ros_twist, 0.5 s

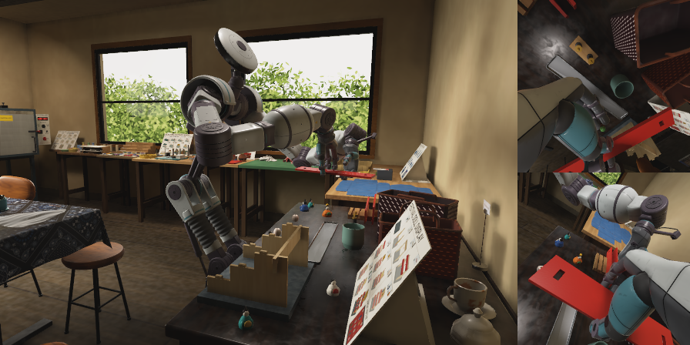R 591 -136 298, 3 3 -100, 20 98 4, 62, tips 22 17 153, 30 99 154, 6 99 155. L 661 -55 299, -17 -98 -11, -2 -11 99, 23, tips 21 -36 153, 30 -80 154, 6 -80 154. Base. Camera 802 -1536 496, -34 93 -15, 94 34 1

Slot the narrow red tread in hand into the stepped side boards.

right_twist: {linear: {x: -0.053, y: -0.039, z: 0.021}, angular: {x: 0.00, y: 0.01, z: -0.18}}
right_gripper: {position: 0.047}
right_thumb: {thumb_x: 0.000, thumb_y: 0.000, thumb_z: 0.000}
right_index: {index_x: 0.000, index_y: 0.000, index_z: 0.000}
right_middle: {middle_x: 0.000, middle_y: 0.000, middle_z: 0.000}
left_twist: {linear: {x: 0.012, y: 0.046, z: 0.021}, angular: {x: 0.18, y: -0.22, z: -0.14}}
left_gripper: {position: 0.015}
left_thumb: {thumb_x: 0.002, thumb_y: -0.015, thumb_z: -0.002}
left_index: {index_x: 0.000, index_y: 0.012, index_z: -0.002}
left_middle: {middle_x: 0.002, middle_y: 0.005, middle_z: -0.001}
cmd_vel: {linear: {x: 0.000, y: 0.000}, angular: {z: 0.000}}
